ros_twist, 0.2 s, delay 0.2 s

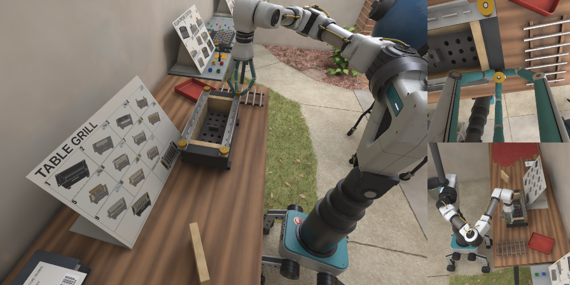R 518 -187 994, 0 0 -100, -53 -85 0, 21, tips 0 -16 198, 14 9 199, -16 9 199. Base. Camera 362 583 1462, 22 -68 -70, -94 -34 3

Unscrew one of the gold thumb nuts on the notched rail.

twist: {linear: {x: -0.003, y: -0.001, z: 0.032}, angular: {x: 0.00, y: 0.00, z: -0.24}}
gripper: {position: 0.027}
thumb: {thumb_x: 0.000, thumb_y: -0.016, thumb_z: -0.002}
index: {index_x: 0.005, index_y: 0.004, index_z: 0.000}
middle: {middle_x: -0.013, middle_y: 0.010, middle_z: -0.004}
cmd_vel: {linear: {x: 0.000, y: 0.000}, angular: {z: 0.00}}
